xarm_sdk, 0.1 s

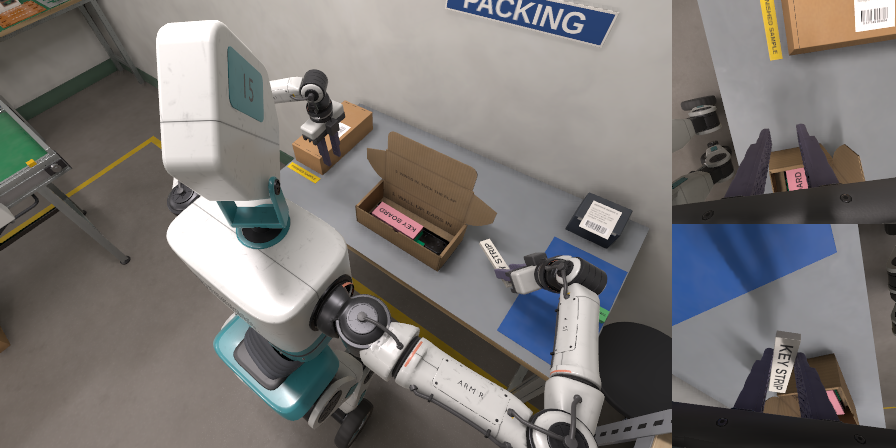R 443 -389 122, 31 42 -85, -81 58 -1, 29. L 465 191 200, 9 -1 -100, 100 -4 9, 34. Base. Camera -110 -385 976, 40 43 -81, 62 -78 -10
right.set_servo_cartesian([443.1, -389.4, 122.5, -179.3, 31.7, -125.1])
right.set_gripper_position(193)
left.set_servo_cartesian([464.7, 190.8, 199.8, 174.9, 0.1, 87.4])
left.set_gripper_position(227)
base.move(0.0, 0.0, 0.0)

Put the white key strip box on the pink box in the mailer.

right.set_servo_cartesian([434.3, -334.1, 126.0, -179.9, 31.9, -116.4])
right.set_gripper_position(176)
left.set_servo_cartesian([464.8, 190.9, 199.7, 174.9, 0.1, 87.4])
